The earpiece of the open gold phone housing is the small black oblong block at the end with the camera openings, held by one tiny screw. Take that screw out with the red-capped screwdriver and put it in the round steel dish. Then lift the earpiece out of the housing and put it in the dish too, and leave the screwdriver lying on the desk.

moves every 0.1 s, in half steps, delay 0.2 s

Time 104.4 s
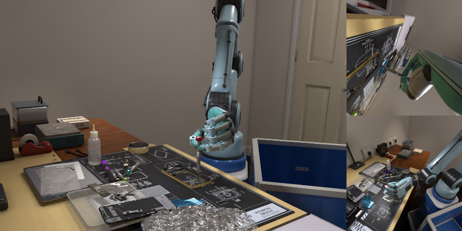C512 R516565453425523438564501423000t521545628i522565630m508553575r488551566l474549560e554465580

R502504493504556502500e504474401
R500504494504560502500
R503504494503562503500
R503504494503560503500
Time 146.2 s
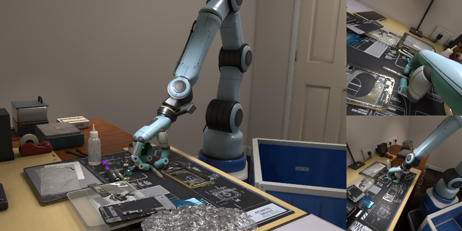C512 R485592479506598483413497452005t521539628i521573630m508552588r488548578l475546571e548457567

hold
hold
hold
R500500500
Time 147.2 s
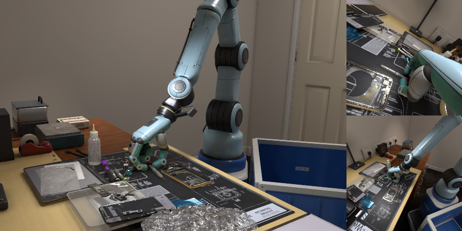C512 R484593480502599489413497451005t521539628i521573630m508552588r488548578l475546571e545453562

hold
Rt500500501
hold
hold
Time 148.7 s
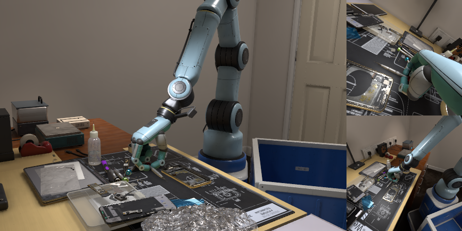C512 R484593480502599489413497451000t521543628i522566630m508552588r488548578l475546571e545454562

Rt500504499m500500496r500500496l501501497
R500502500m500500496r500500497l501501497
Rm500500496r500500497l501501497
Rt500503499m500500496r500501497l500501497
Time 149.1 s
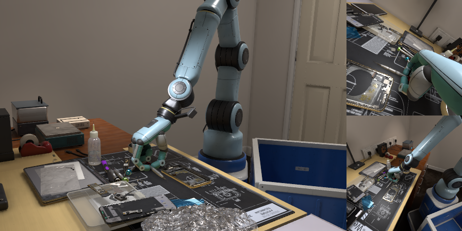C512 R484593480502599489413497451000t521544627i522565629m508552584r489548574l475547567e545454562

hold
Rm500500497r499501497l500500497
R500500500m500500497r499501497l500501497
R500494500
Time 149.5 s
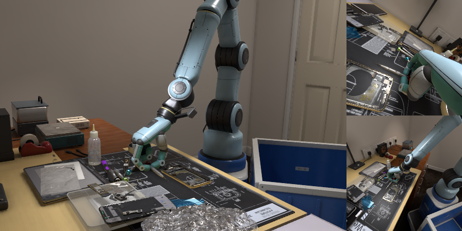C512 R484593480502599489413497451000t521544627i522565629m508552579r489548570l475548564e545454562

R500488500m500501498r500502499l500501499
R500482500
R500478500
R500472500
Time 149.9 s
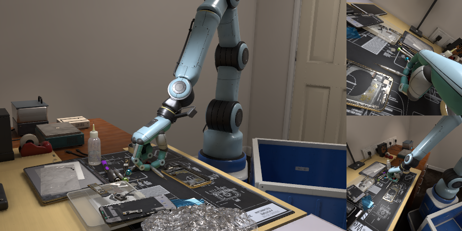C512 R484592480502599489413497451000t521544627i522565629m508553575r488550567l474549561e545453563

R500468500
R500474500
R500486500
hold
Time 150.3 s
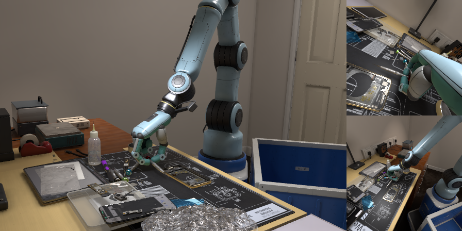C512 R484588480502599489413497451000t521544627i522565629m508553575r488551567l474549561e546451565

hold
hold
R496486498508496512500
R492472494518492522500
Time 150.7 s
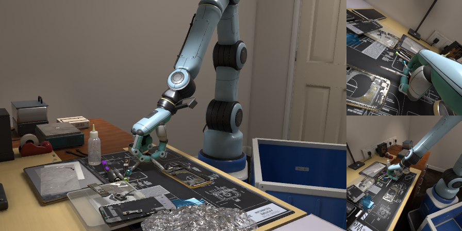C512 R484586480502599489413497451000t521544627i522565629m508553575r488551567l474549561e547450565

R492460491526490531500e508496503
R493462490529490531500e510500502
R496462490529490531500
R496462487529490531500
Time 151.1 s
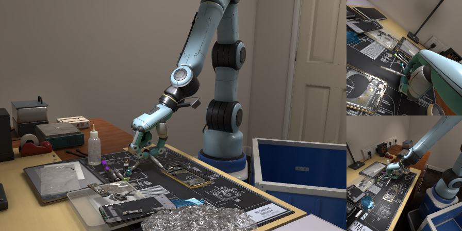C512 R482582479492600497415492447000t521544627i522565629m508553575r488551567l474549561e548449565

R498462486529490531500
R499464484529490531500
R502466485529490531500
R505466482527490532500
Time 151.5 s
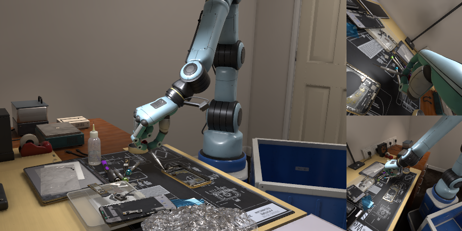C512 R480575478473596513421486441000t521544627i522565629m508553575r488551567l474549561e549449565

R505468482526490531500
R506472480526490531500
R508476479529490531500
R509482478529490531500
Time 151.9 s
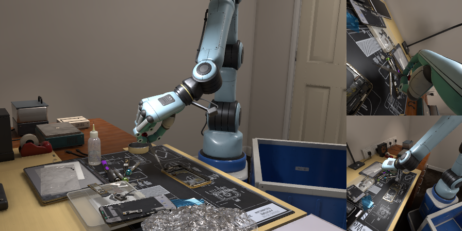C512 R480569476455585526428482433000t521544627i522565629m508553575r488551567l474549561e549449560

R512486478527490532500
R512490478527490532500
R514490476527490532500
R514494476529490531500
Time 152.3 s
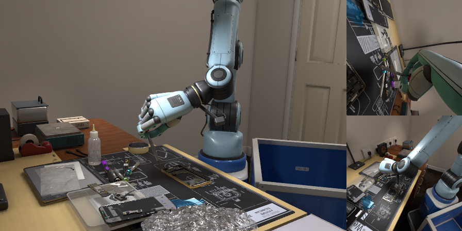C512 R481565473439570536435481426000t521544627i522565629m508553575r488551567l474549561e549450553

R516496477529490531500
R516500477529490531500
R519500477527490532500
R518502478526490531500
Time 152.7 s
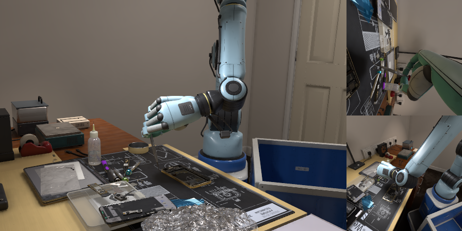C512 R483562469424550542444483419000t521544627i522565629m508553575r488551567l474549561e549453542

R519506477527490532500
R519506479526492531500
R513506485519494521500
hold
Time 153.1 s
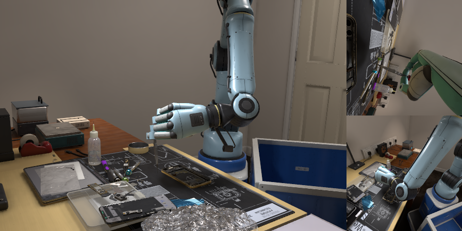C512 R485561465414528544452487413000t521544627i522565629m508553575r488551567l474549561e551457531

R501500499503498503500
hold
hold
hold
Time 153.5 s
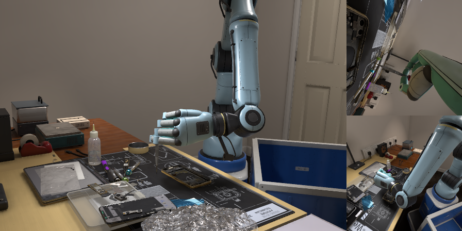C512 R487561463411516543455490411000t521544627i522565629m508553575r488551567l474549561e552460525

Rt501507497i501494497
Rt501509496i501492496
Rr500501499
Ri502491496
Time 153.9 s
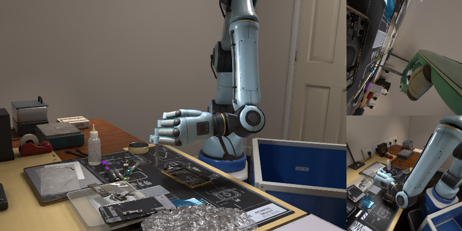C512 R487561463411516543456490411000t521545627i522565629m508553575r488551567l474549561e552460525

hold
Rt502508496
hold
hold
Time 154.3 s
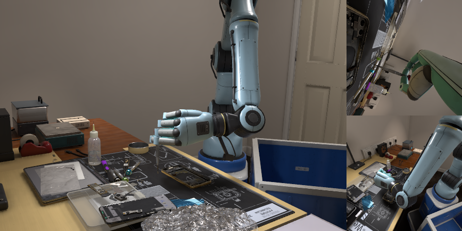C512 R487562463411516543455490411000t521545627i523565629m508553575r488551567l474549561e552460525

Rt502512494i502488493
Rt502513493i502487492
Rt502514493i499486492
R500500500
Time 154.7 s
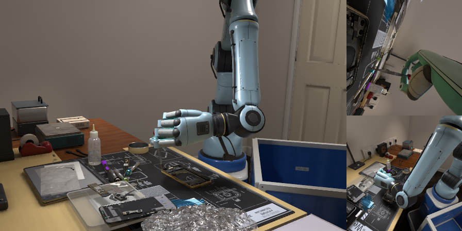C512 R487562463411516543455490411000t521546626i528564629m508553575r488551567l474549561e552460525

hold
hold
R527500494499500501500
R557500485
R587502479497502503500
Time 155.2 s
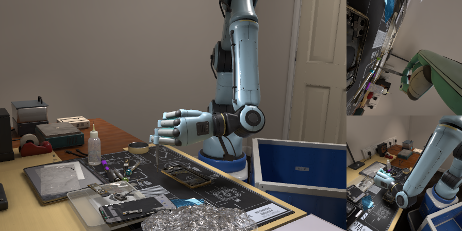C512 R487562463411516543455490411000t520546626i522565630m508553575r488551567l474549561e552460525

R597502475497502503500
R599504474497502503500
R593506476497502503500
R574512480
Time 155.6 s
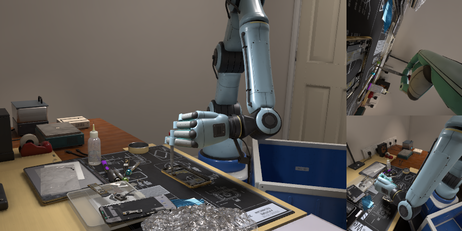C512 R499562460411516543455488411000t520546626i522565630m508553575r488551567l474549561e558461522

R553514486
R529512493499500501500
hold
Rt503513494i503486491
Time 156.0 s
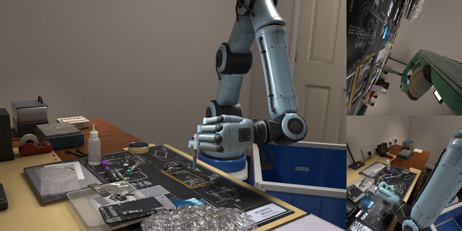C512 R513564456411515543455486412000t520546626i522565630m508553575r488551567l474549561e565464518

hold
hold
R503500500
hold
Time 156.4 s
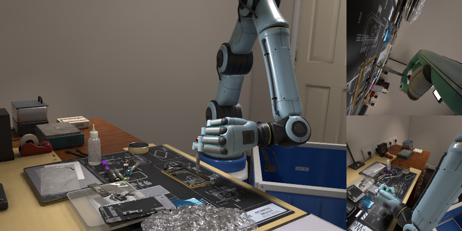C512 R515564456411515543455485412000t520546626i522565630m508553575r488551567l474549561e566465517

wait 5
R501500501
hold
hold
R501498501
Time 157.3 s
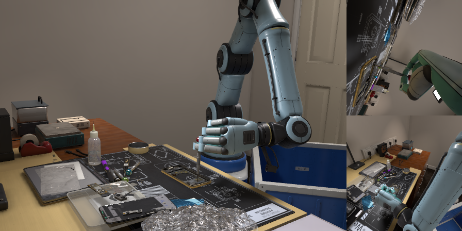C512 R515564456411515543455485412000t520546626i522565630m508553575r488551567l474549561e566465517

hold
hold
R500500500
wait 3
Rt503512495
hold
R501500501
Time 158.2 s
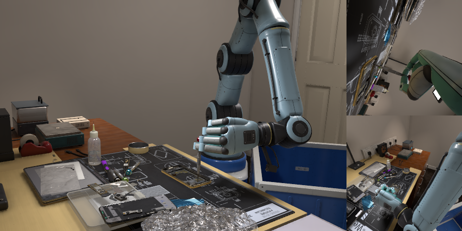C512 R515564456411515543455485412000t521546626i522565630m508553575r488551567l474549561e566465517

hold
hold
hold
R500498500
hold
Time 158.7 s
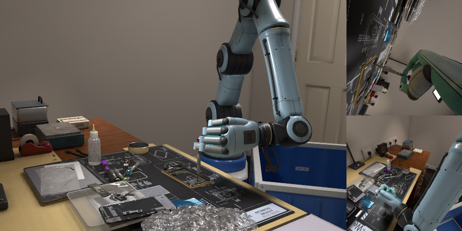C512 R515564456411515543455485412000t521546627i522564630m508553575r488551567l474549561e567465517

hold
R500500503
hold
Ri503485490
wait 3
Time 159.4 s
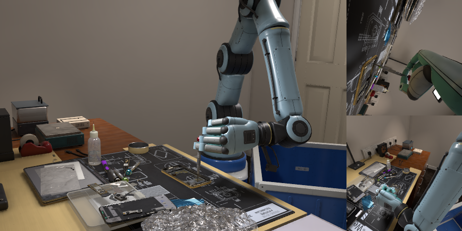C512 R515564456411515543455485412000t521545627i522564630m508553575r488551567l474549561e566465517

R500498497504500499500
R497498494506500497500
R496498493507500496500
R496500496504500496500
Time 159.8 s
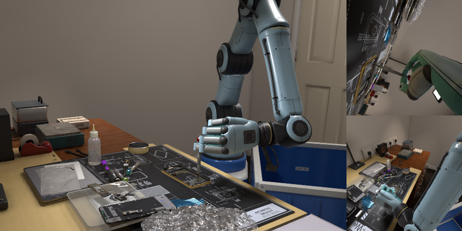C512 R515564456411515543455486412000t521545627i523564630m508553575r488551567l474549561e566465517

hold
hold
hold
hold
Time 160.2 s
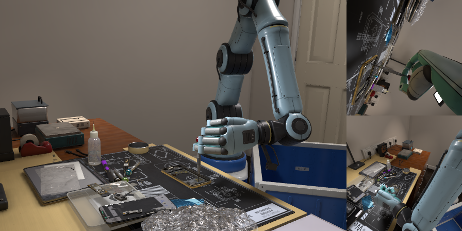C512 R515564455411515544455490411000t521545627i523564630m508553575r488551567l474549561e566464518

hold
R499500499
R497500497
hold
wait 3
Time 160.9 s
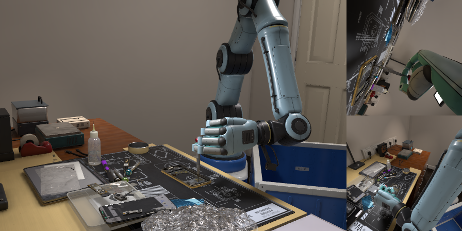C512 R514564455411515544455490411000t521545627i523564630m508553575r488551567l474549561e566464518

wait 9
R497500500
hold
Rt504513495
hold
hold
hold
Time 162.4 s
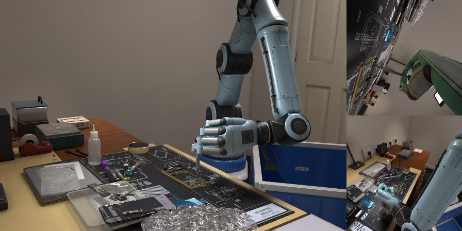C512 R514564455411515544455490411000t521545627i523564630m508553575r488551567l474549561e565464517

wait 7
R503498500
hold
hold
hold
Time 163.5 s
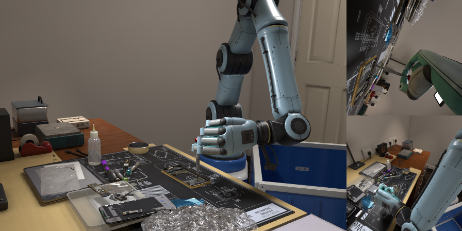C512 R514564455411515544455490411000t522545628i523564630m508553575r488551567l474549561e565464518

hold
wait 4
R499498501501500499500
R500496500504500499500
R500496500507500496500
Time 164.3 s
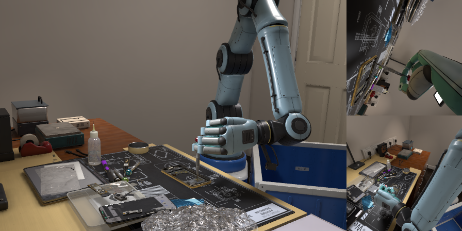C512 R514564455411515544455490411000t522545628i523564630m508553575r488551567l474549561e566464518

R503496500509500497500
R503498503506500497500
hold
hold
